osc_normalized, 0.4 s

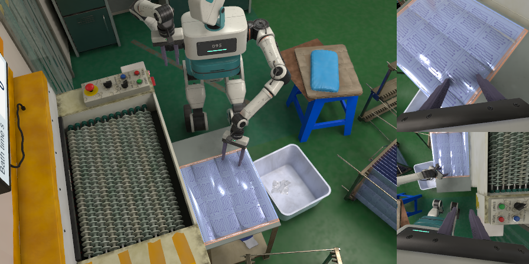R 376 -228 1157, 0 0 -100, 0 -100 0, 39. L 584 13 583, 31 -19 -93, -51 -86 0, 83. Camera 1590 -163 2361, -56 1 -83, 10 99 -6

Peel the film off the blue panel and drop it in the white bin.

[0.000, 0.000, 0.000, 0.000, 0.000, 0.000, 0.39, -0.301, 0.087, -0.006, 0.000, 0.000, 0.000, -0.30]
